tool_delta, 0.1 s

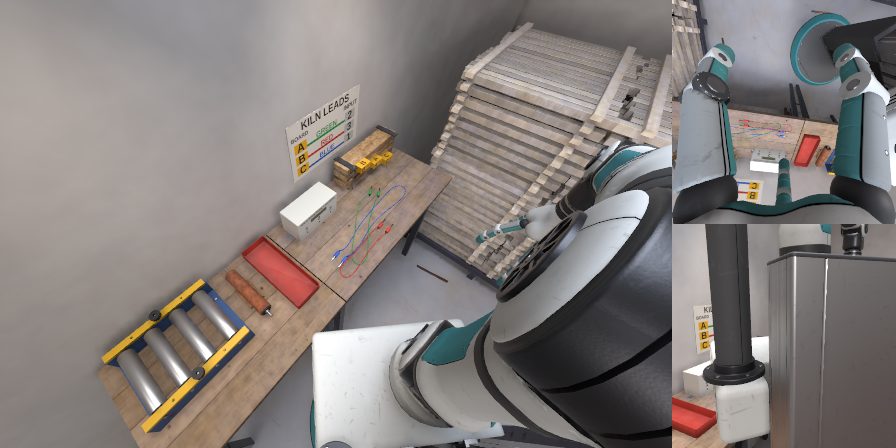R 419 510 286, 0 100 0, -100 0 -9, 158, tips 0 -90 147, 85 -28 147, 53 73 147, -53 73 147, -85 -28 147. Base. Camera 975, 1 81 59, 100 -1 0

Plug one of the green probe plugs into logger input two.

R500500500 B502499501
